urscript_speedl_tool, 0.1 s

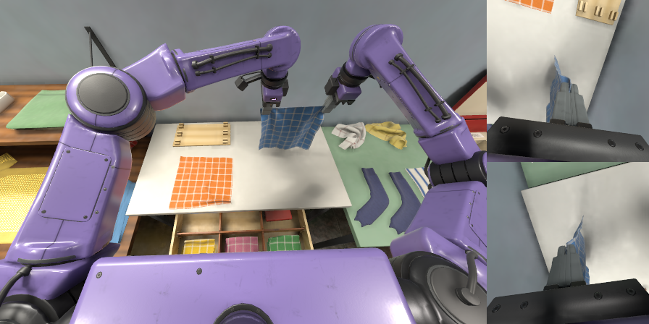R 287 376 451, -1 98 21, 4 21 -98, 2. L 78 376 442, -1 98 20, -4 -20 98, 2. Base. Camera 750, 0 85 53, 100 0 0

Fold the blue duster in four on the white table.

speedl(in_tool([-0.003, 0.074, 0.023, -0.05, 0.00, 0.00]), a=5) # right
rq_move(255) # right
speedl(in_tool([-0.003, -0.075, 0.023, 0.05, 0.00, 0.00]), a=5) # left
rq_move(255) # left
set_base([0.000, 0.000, 0.00])
